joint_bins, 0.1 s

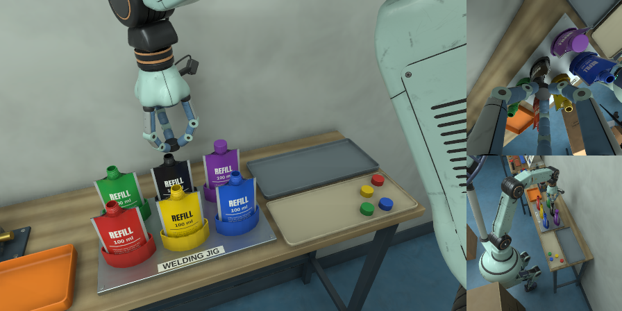R joints -9 16 83 -2 71 -161, 493 74 195, -1 -1 -100, -99 17 1, 21, tips 0 -19 145, 14 8 145, -18 10 146. Torso joints 166. Camera 33 278 523, 63 -48 -61, -63 -77 -4

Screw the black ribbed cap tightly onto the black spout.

127 131 127 127 127 121 10 128 128 128 128 128 128 128 128 128 128
